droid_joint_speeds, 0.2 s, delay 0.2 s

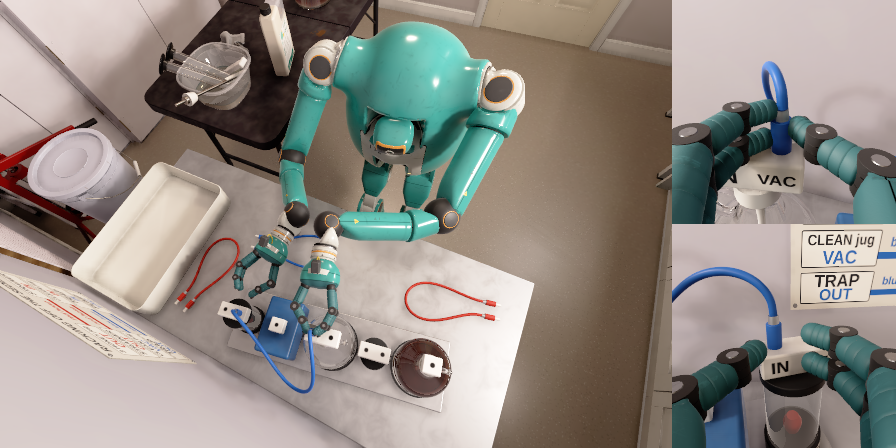R joints 39 22 -19 101 -32 -53 141, 672 -213 199, 99 -16 -3, -16 -99 4, 24, tips 0 -21 145, 12 20 147, -12 20 146. L joints 74 9 -43 74 -31 -77 158, 707 1 287, 97 22 -4, 22 -97 -4, 7, tips 0 11 144, 12 -12 146, -12 -14 147. Torso joints 471. Base. Camera 746 148 1006, -35 -24 -90, -37 92 -10

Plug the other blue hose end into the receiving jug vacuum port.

[0.00, 0.00, 0.00, 0.00, 0.00, 0.00, 0.00, 0.68, 0.000, 0.000, 0.000, 0.000, 0.000, 0.000, 0.000, 0.000, 0.000, 0.01, -0.02, 0.00, -0.03, -0.01, 0.01, 0.01, 0.88, 0.000, 0.147, 0.070, 0.000, -0.121, 0.047, 0.000, -0.121, 0.045, 0.000, 0.000, 0.000, 0.00]
